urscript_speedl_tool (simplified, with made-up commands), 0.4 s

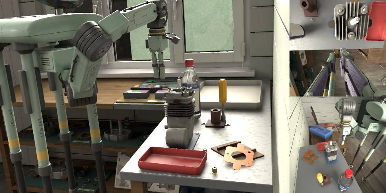R 40 272 1349, 0 100 0, -35 0 -94, 12. Base. Camera 536, -2 26 97, 100 8 0

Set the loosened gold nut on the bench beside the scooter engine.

speedl(in_tool([-0.050, -0.040, 0.197, 0.00, 0.00, 2.16]), a=5)
rq_move(236)
set_base([0.000, 0.000, 0.000])
